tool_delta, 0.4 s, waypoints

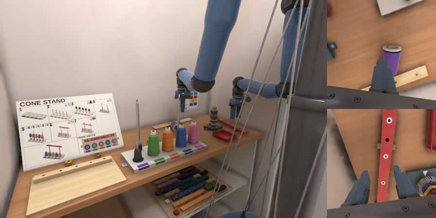R 473 340 1098, 0 100 0, -85 0 -52, 48. L 118 284 1054, 1 100 -9, -100 0 -3, 0. Base. Camera 424, 0 25 97, 100 0 0

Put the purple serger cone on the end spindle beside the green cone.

R499501528500500500500 L498501528500500500502 B500500500
